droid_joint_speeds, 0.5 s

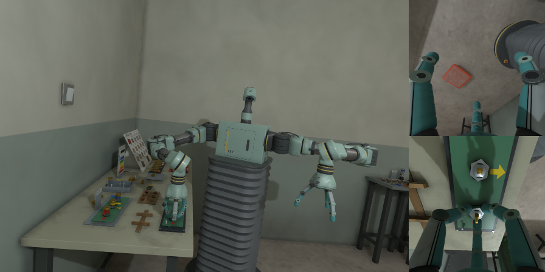R joints 75 27 -85 91 -138 107 117, 521 -116 31, 0 0 -100, -5 100 0, 23, tips 0 -19 147, 17 8 147, -16 11 147. L joints 74 90 -69 131 -125 114 -82, 301 423 150, 0 0 -100, 7 -100 0, 142, tips 0 82 147, 71 -41 147, -71 -41 147. Torso joints 342. Base. Camera 1314 357 488, -90 -43 -11, -44 89 11

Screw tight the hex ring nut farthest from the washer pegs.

[0.01, 0.00, 0.00, 0.01, 0.00, 0.01, 0.00, 0.78, 0.000, -0.007, -0.001, 0.008, 0.005, 0.000, -0.008, 0.003, 0.000, 0.00, 0.00, 0.00, 0.00, 0.00, 0.00, 0.00, 0.00, 0.000, 0.000, 0.000, 0.000, 0.000, 0.000, 0.000, 0.000, 0.000, 0.000, 0.000, 0.000, 0.000]
